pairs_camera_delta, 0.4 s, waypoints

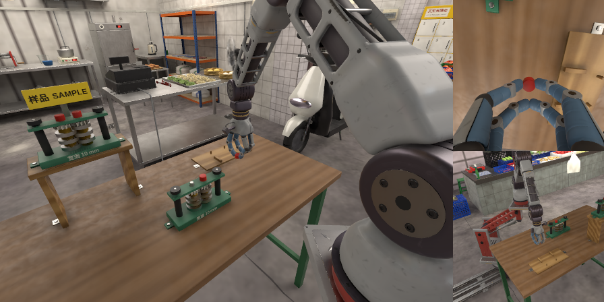R 56 6 888, 3 87 49, -73 -32 61, 16, tips 18 -15 146, 18 17 146, -18 7 143, -18 -5 142. Base. Camera 516, -2 -87 -49

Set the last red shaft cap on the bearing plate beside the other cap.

position x=-67 y=-6 z=-98 rotation rx=-0.5 ry=-24.1 rz=-13.4 grip=-15 thumb thumb_x=+0 thumb_y=+13 thumb_z=-5 index index_x=+0 index_y=-19 index_z=-8 middle middle_x=+0 middle_y=-7 middle_z=-4 ring ring_x=+0 ring_y=+7 ring_z=-4 | base forward=+0 left=+0 turn_left=+0.0
